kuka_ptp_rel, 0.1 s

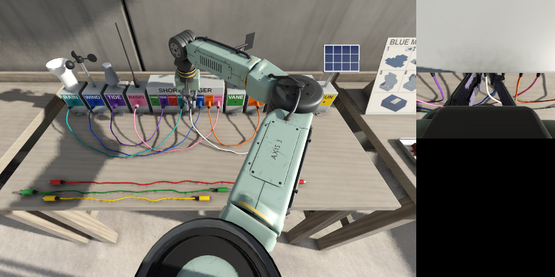R joints 35 98 -91 84 94 -87 49, 823 71 72, 10 0 -100, 0 -100 0, 13. Torso joints 619. Base. Head 0 50. Camera 231 0 564, 64 0 -77, 0 -100 0

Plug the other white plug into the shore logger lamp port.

PTP_REL {A1 0.05, A2 0.03, A3 0.14, A4 0.07, A5 0.39, A6 -0.48, A7 0.01}
GRIP(25.6)
SET_base({forward 0.3, left 0.1, turn_left 0.01})
